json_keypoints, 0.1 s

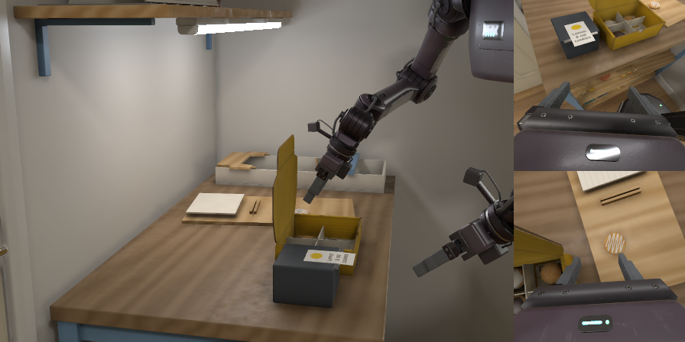R 414 -311 84, 37 -33 -87, -67 -74 -1, 70. L 444 206 98, 32 -69 -65, -91 -41 -2, 110. Base. Camera 1147 1045 509, -38 -89 -23, -92 40 0
{"right": {"points": [369.6, -270.9, 187.7, 444.6, -277.4, 83.9, 383.8, -344.1, 83.4]}, "left": {"points": [405.4, 287.8, 176.6, 385.0, 178.8, 97.1, 503.5, 232.3, 99.6]}, "base": [0.0, 0.0, 0.000]}

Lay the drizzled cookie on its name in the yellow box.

{"right": {"points": [368.4, -310.4, 182.2, 442.9, -320.1, 78.4, 379.3, -384.1, 77.9]}, "left": {"points": [405.5, 287.8, 176.7, 385.2, 178.8, 97.1, 503.6, 232.3, 99.8]}}
